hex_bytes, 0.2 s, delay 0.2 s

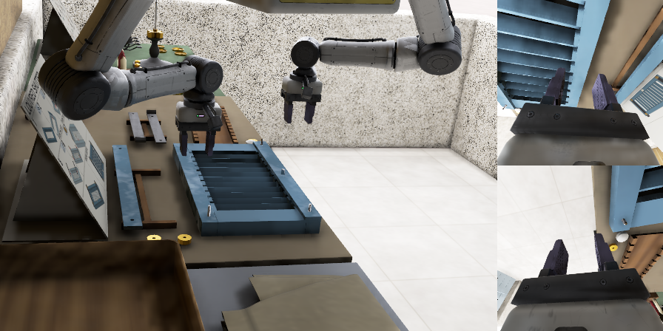R 177 493 1672, 0 100 0, -97 0 -22, 46. L -72 512 1417, 0 100 0, -97 0 -23, 47. Base. Camera 1412, 3 36 93, 100 -9 0

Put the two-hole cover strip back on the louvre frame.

8008008008008008008397E4A738068008008007EF800800800
